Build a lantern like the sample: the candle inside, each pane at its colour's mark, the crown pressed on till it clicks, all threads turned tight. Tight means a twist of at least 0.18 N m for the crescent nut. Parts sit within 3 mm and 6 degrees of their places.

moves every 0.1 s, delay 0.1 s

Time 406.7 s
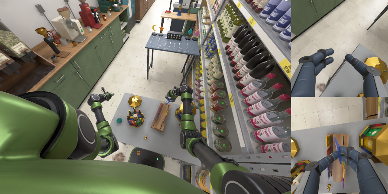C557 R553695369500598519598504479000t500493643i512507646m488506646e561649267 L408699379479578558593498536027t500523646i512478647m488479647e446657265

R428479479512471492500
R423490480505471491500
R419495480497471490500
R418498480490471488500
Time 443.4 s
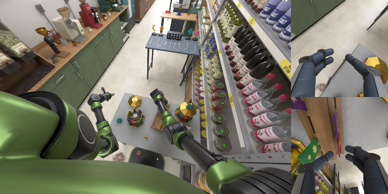C557 R539719364504598519408496539027t500477645i512522647m488521647e543640280 L408699379479578558593498536027t500523646i512478647m488479647e446657265

R500514499t500504500m500495500
R500511499t500504500i500495500m500495500
R501507498t500504500i500495500m500495500
R501503498500500500500t500504500i500495500m500495500
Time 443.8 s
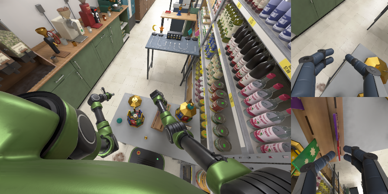C557 R539723364504598520408496538016t500482645i512516647m488515647e542640281 L408699379479579558593498536027t500523646i512478647m488479647e446657265

Rt500504500i500495500m500495500
Rt500504500i500495500m500495500
Rt500504500i500495500m500495500
Rt500504500i500495500m500495500
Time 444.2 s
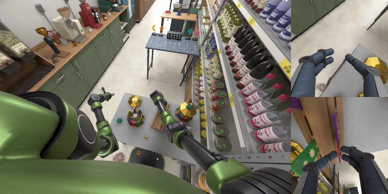C557 R539723364504598520408496538006t500487645i512510647m488510647e542640281 L408699379479578558593498536027t500523646i512478647m488479647e446657265

Rt500504500i500495500m500495500
Rt500501500i500499500m500499500
R501496499t500516491i500488493m500487493
R501492499t500531479i500475485m500475485
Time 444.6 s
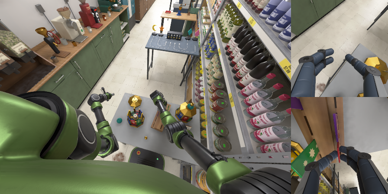C557 R539723364504598520408496538000t500490645i512507647m488507647e542640281 L408699379479578558593498536027t500523646i512478647m488479647e446657265

R501486499t500539468i500467478m500467477
R500480499500498500500t500537470i500468479
R497470499501492500500t500536471
R494460499502484501500t500536472
